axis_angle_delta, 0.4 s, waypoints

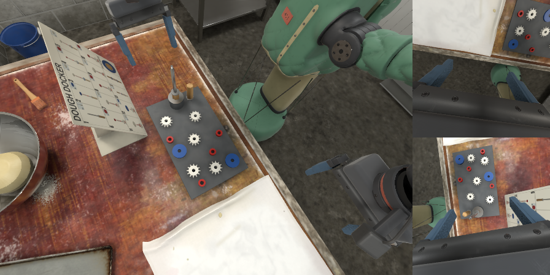R 793 110 362, -7 43 -90, 99 15 -1, 110. L 604 604 379, 0 0 -100, 0 -100 0, 110. Camera 858 502 737, -22 -29 -93, -90 43 8

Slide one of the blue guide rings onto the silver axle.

right position: 0.9 1.7 -0.3; rotation: 0.32 0.00 -0.95 12.2
left position: 0.0 0.0 0.0; rotation: 0.65 -0.76 0.00 0.1
